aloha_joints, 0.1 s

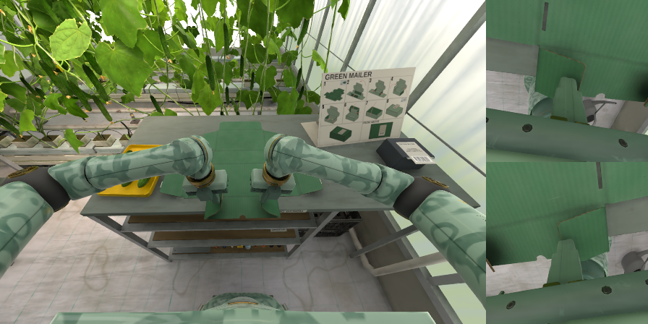R joints 65 28 -72 114 104 -116 116, 403 -65 52, 1 14 -99, 1 -99 -14, 0. L joints 71 34 -79 117 103 -106 114, 400 85 52, 2 -14 -99, 0 -99 14, 0. Torso joints 319. Base. Head 0 49. Camera 152 0 513, 66 0 -75, 0 -100 0
[1.243, 0.590, -1.379, 2.037, 1.792, -1.857, 1.983, 0.00, 1.131, 0.495, -1.248, 1.985, 1.811, -2.023, 2.022, 0.00, 0.319, 0.000, 0.000, 0.000, -0.001, 0.849]

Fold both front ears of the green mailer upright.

[1.334, 0.574, -1.356, 1.968, 1.908, -1.891, 1.960, 0.00, 1.232, 0.478, -1.231, 1.915, 1.924, -2.052, 2.003, 0.00, 0.320, 0.000, 0.000, 0.000, -0.001, 0.849]
